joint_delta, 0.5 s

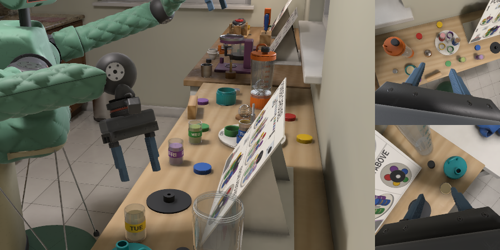R joints 78 120 -65 118 -99 89 63, 372 -840 148, 17 -36 -92, -90 -43 0, 66. L joints 105 12 -62 90 -87 99 28, 711 -170 404, 25 -33 -91, -80 -61 0, 61. Torso joints 496. Camera 306 -1674 575, 18 91 -36, 98 -20 0

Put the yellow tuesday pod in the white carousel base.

R499524456497485455491500 L499500500500500500500500 T501
